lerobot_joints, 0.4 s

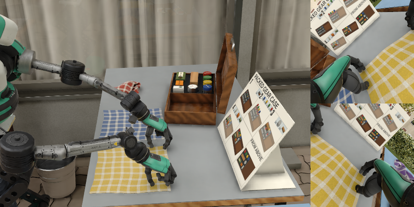R joints 81 47 -83 73 64 -47 28, 670 -280 843, 1 0 -100, 100 9 1, 37, tips 15 21 124, 24 72 125, 6 73 125, -10 40 66, -22 39 60. L joints 82 1 -82 48 46 -58 49, 679 -44 840, 0 1 -100, -99 11 0, 37, tips 15 -21 124, 24 -72 126, 6 -73 125, -10 -40 66, -21 -39 59. Torso joints 234. Base. Camera 621 -1340 1702, 4 89 -46, 100 -6 -3
{"right_j1.pos": 80.9, "right_j2.pos": 47.4, "right_j3.pos": -82.9, "right_j4.pos": 72.7, "right_j5.pos": 63.8, "right_j6.pos": -46.8, "right_j7.pos": 28.1, "right_grip.pos": 38, "right_thumb_x.pos": 15.1, "right_thumb_y.pos": 21.0, "right_thumb_z.pos": 124.4, "right_index_x.pos": 23.8, "right_index_y.pos": 72.4, "right_index_z.pos": 125.4, "right_middle_x.pos": 6.3, "right_middle_y.pos": 72.6, "right_middle_z.pos": 125.4, "right_ring_x.pos": -10.0, "right_ring_y.pos": 40.3, "right_ring_z.pos": 66.4, "right_little_x.pos": -21.6, "right_little_y.pos": 39.1, "right_little_z.pos": 59.8, "left_j1.pos": 82.0, "left_j2.pos": 1.0, "left_j3.pos": -82.3, "left_j4.pos": 47.6, "left_j5.pos": 46.1, "left_j6.pos": -58.0, "left_j7.pos": 49.1, "left_grip.pos": 38, "left_thumb_x.pos": 15.0, "left_thumb_y.pos": -21.0, "left_thumb_z.pos": 124.3, "left_index_x.pos": 23.7, "left_index_y.pos": -72.5, "left_index_z.pos": 125.5, "left_middle_x.pos": 6.1, "left_middle_y.pos": -72.9, "left_middle_z.pos": 125.4, "left_ring_x.pos": -9.9, "left_ring_y.pos": -40.1, "left_ring_z.pos": 65.9, "left_little_x.pos": -21.4, "left_little_y.pos": -39.3, "left_little_z.pos": 59.4, "t1.pos": 233.6, "forward.pos": 0.0, "left.pos": 0.0, "turn_left.pos": 0.0}

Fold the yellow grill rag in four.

{"right_j1.pos": 80.4, "right_j2.pos": 47.1, "right_j3.pos": -83.0, "right_j4.pos": 72.1, "right_j5.pos": 63.7, "right_j6.pos": -46.2, "right_j7.pos": 28.0, "right_grip.pos": 38, "right_thumb_x.pos": 14.9, "right_thumb_y.pos": 21.3, "right_thumb_z.pos": 123.7, "right_index_x.pos": 23.8, "right_index_y.pos": 72.0, "right_index_z.pos": 125.6, "right_middle_x.pos": 6.4, "right_middle_y.pos": 72.5, "right_middle_z.pos": 125.4, "right_ring_x.pos": -10.0, "right_ring_y.pos": 40.4, "right_ring_z.pos": 66.4, "right_little_x.pos": -21.4, "right_little_y.pos": 39.1, "right_little_z.pos": 59.8, "left_j1.pos": 81.5, "left_j2.pos": 0.8, "left_j3.pos": -82.5, "left_j4.pos": 47.1, "left_j5.pos": 45.7, "left_j6.pos": -57.5, "left_j7.pos": 49.1, "left_grip.pos": 38, "left_thumb_x.pos": 15.2, "left_thumb_y.pos": -20.9, "left_thumb_z.pos": 124.8, "left_index_x.pos": 23.7, "left_index_y.pos": -72.0, "left_index_z.pos": 126.0, "left_middle_x.pos": 6.0, "left_middle_y.pos": -72.8, "left_middle_z.pos": 125.4, "left_ring_x.pos": -9.9, "left_ring_y.pos": -40.1, "left_ring_z.pos": 65.3, "left_little_x.pos": -21.2, "left_little_y.pos": -39.3, "left_little_z.pos": 59.5, "t1.pos": 233.6, "forward.pos": -0.2, "left.pos": -0.2, "turn_left.pos": 0.0}
